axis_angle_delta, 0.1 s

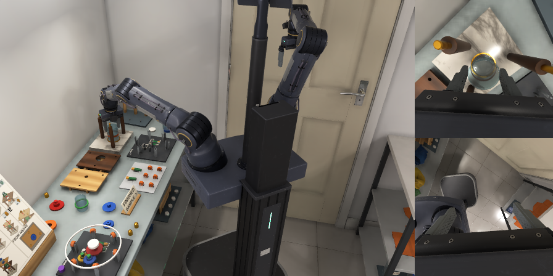R 241 -368 509, 0 0 -100, 0 -100 0, 110. L 674 405 106, 21 3 -98, 12 -99 0, 59. Base. Camera -1039 692 1165, 74 -37 -56, -44 -90 2

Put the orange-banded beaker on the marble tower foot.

right position: 0.0 0.0 0.0; rotation: -0.71 -0.70 0.05 0.1
left position: 0.0 0.0 -0.1; rotation: -0.62 0.78 -0.11 0.3; gripper: 7.2
base: 0.0 0.0 0.0
